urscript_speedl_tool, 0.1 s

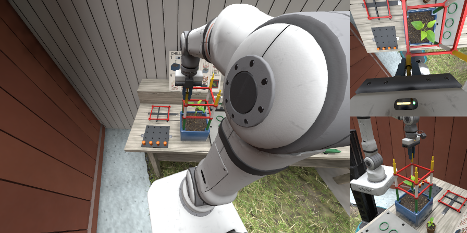R 56 351 444, 0 100 -1, 100 0 -1, 14. Base. Head -18 48. Camera 735, 0 74 67, 100 0 0

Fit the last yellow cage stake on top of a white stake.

speedl(in_tool([0.003, 0.000, 0.040, 0.00, 0.00, 0.00]), a=5)
rq_move(255)
set_base([0.000, 0.000, 0.00])
set_head([0.00, 0.00])
